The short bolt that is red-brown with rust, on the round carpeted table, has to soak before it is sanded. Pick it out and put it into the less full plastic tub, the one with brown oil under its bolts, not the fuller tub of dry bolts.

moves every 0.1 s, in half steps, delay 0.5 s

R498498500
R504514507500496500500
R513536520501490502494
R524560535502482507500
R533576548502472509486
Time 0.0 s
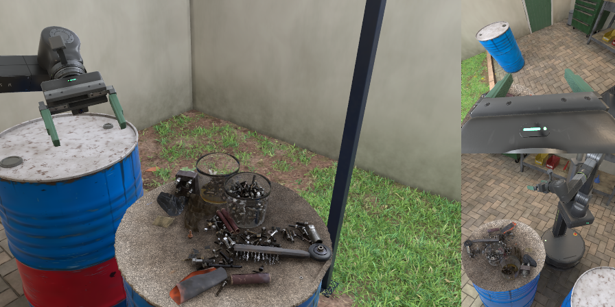C529 R437582413545547424412508453110e338542404

R536580553504466509500
R534576552504464509490
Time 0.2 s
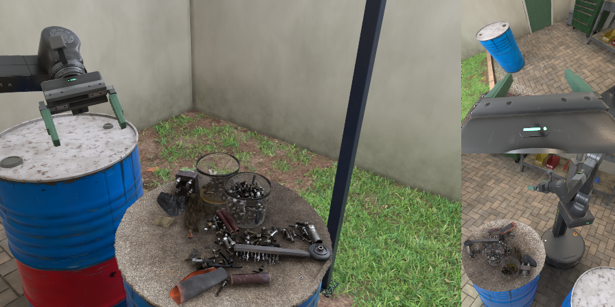C529 R437582413545547424412508453110e338542404

R533570550504464509500
R531568549504464509490
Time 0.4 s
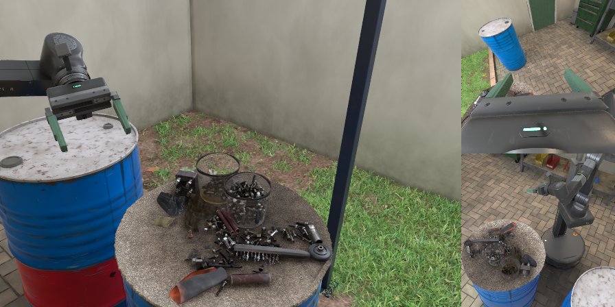C529 R439586415547548426414508450109e339543405

R531566549505462512500
R529566549505462512489
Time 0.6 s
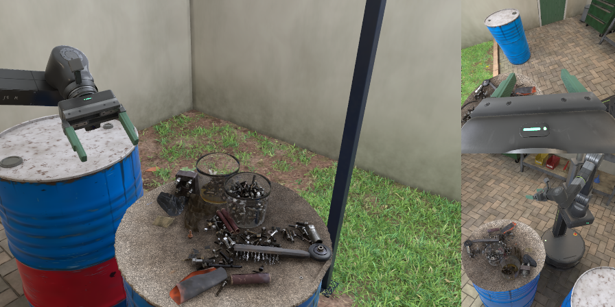C529 R443595420553550431419505442095e341543408

R529566549504462509500
R529566549504462509488
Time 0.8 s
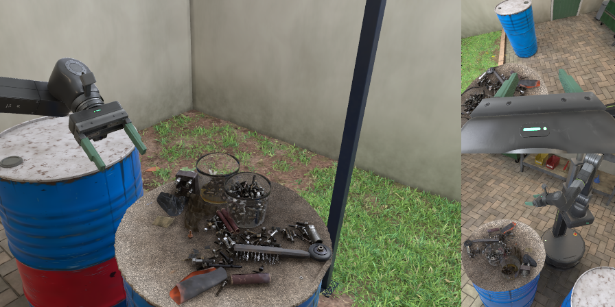C529 R448605427561553441429502429085e343544409

R529570549505464512500
R531578549505464512491
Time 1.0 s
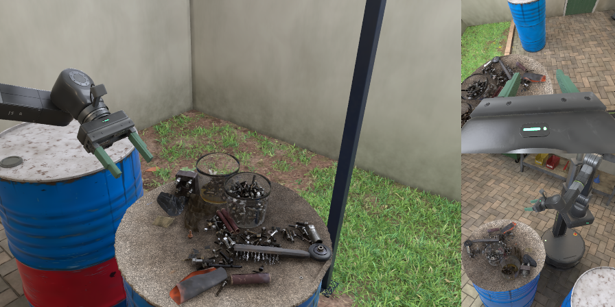C529 R451613433566556450440501420075e345545411

R534584552504464509500
R535588550504468507497
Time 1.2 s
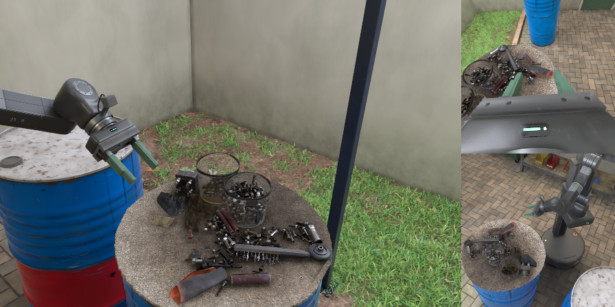C529 R455621438570560461451499413064e347546412

R532590543503478505500
R530588535501488502500
